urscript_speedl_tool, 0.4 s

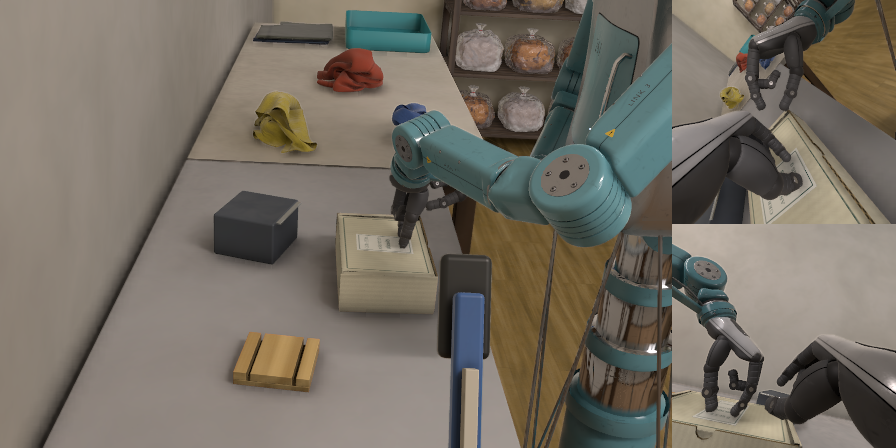R 177 520 1294, -75 46 -48, -61 -76 22, 10, tips 16 29 124, 15 64 126, 6 43 74. L 135 560 1219, -9 100 0, 2 0 -100, 10, tips 15 -29 124, 15 -65 125, 7 -44 74. Base. Camera 641, 2 41 91, 100 -5 0

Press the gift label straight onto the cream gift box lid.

speedl(in_tool([-0.008, 0.010, -0.011, 0.00, 0.00, 0.00]), a=5) # right
rq_move(227) # right
set_thumb([0.000, -0.004, 0.000]) # right
set_index([-0.001, 0.005, 0.000]) # right
set_middle([0.000, 0.000, 0.000]) # right
speedl(in_tool([-0.001, 0.005, -0.011, 0.00, 0.00, 0.00]), a=5) # left
rq_move(226) # left
set_thumb([0.000, 0.006, 0.000]) # left
set_index([0.000, -0.005, 0.001]) # left
set_middle([0.000, 0.000, 0.000]) # left
set_base([0.000, 0.000, 0.000])
